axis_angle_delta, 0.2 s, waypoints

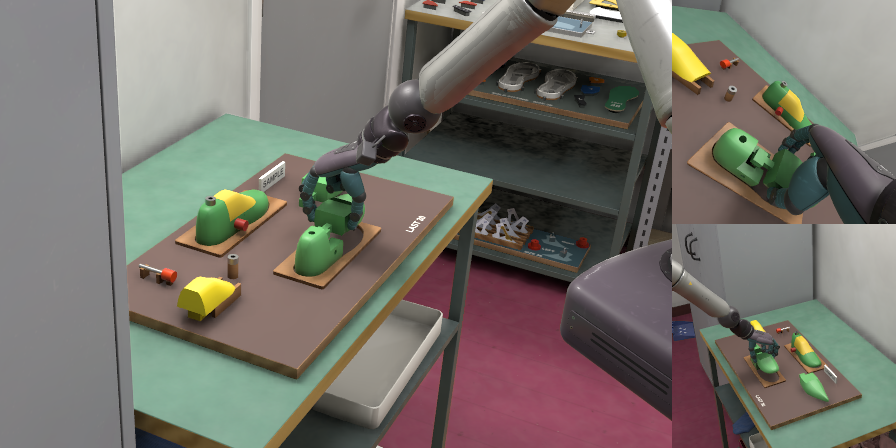R 626 169 80, 3 -4 -100, 84 54 0, 50, tips 15 15 124, 24 79 125, 7 81 125, -10 42 56, -22 41 51. Camera -505 904 784, 74 -48 -47, -52 -85 6

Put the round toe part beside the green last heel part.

position: 0.0 0.0 0.1; rotation: -0.23 -0.24 0.94 0.6; gripper: 3.6; thumb: 0.2 3.5 -0.9; index: -0.1 -1.7 -0.3; middle: -0.1 -1.8 -0.5; ring: 0.0 0.0 0.0; little: 0.0 0.0 0.0
